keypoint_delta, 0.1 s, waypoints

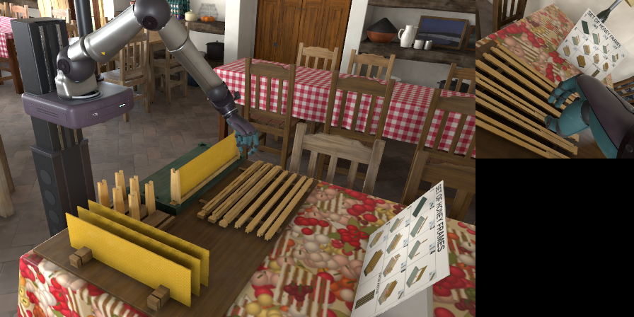R 60 570 1197, 3 100 -2, 88 -4 -47, 23, tips 15 28 124, 24 66 125, 6 66 125, -10 40 66, -22 39 59. Base. Camera 1526, 2 45 89, 100 -5 0

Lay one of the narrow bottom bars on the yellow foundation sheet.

R595548450501500497510497494t500500500i500500500m500500500r500500500l500500500 B500500500
